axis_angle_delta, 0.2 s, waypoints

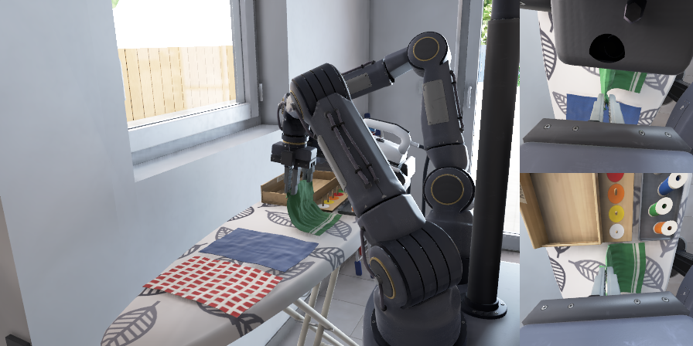R 460 -275 1036, 11 0 -99, -99 -2 -11, 3. L 455 -156 1036, 12 0 -99, -99 -3 -12, 8. Base. Camera -66 877 1399, 49 -83 -26, -86 -50 -5

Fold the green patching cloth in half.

right position: 2.1 0.3 3.2; rotation: -0.08 -1.00 0.00 2.0; gripper: 0.2
left position: 2.3 0.4 3.1; rotation: -0.14 -0.94 -0.31 1.6; gripper: 0.6
base: 0.0 0.0 0.0
